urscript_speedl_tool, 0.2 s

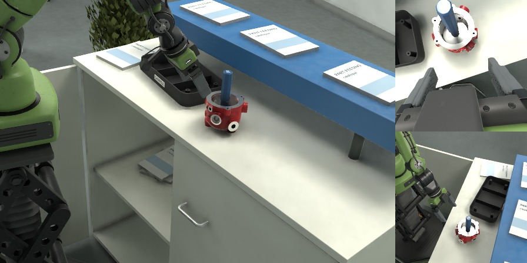R 31 600 1195, 43 87 25, 50 0 -87, 94. Camera 1663, 3 53 85, 100 -6 0

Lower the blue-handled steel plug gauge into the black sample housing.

speedl(in_tool([0.042, -0.020, 0.111, 0.03, 0.27, -0.06]), a=5)
rq_move(0)
